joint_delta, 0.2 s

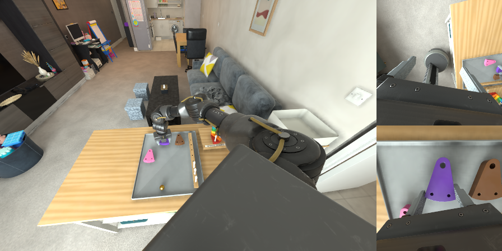R joints 69 28 -98 58 -59 -15 146, 624 -327 35, 16 -8 -98, -45 -89 0, 67. L joints 137 40 -125 120 -71 29 -170, 451 299 429, 0 0 -100, 44 -90 0, 110. Torso joints 917. Base. Head -45 45. Camera 109 -57 755, 50 -50 -71, -71 -71 0

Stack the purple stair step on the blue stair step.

R545559464592507527411484 L501499501502500500503500 B500500500
